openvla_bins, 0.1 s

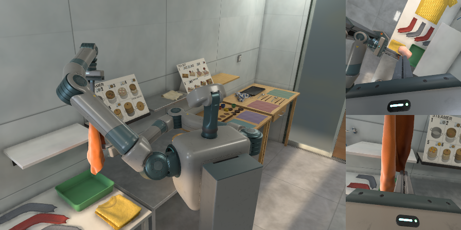R -366 168 1455, -71 2 70, 67 -29 68, 2. L -410 -58 1349, -3 98 21, -100 -4 7, 2. Base. Camera 1126, 1 -92 -40

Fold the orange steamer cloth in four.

134 130 129 124 130 123 0 131 131 133 129 139 130 0 128 128 128
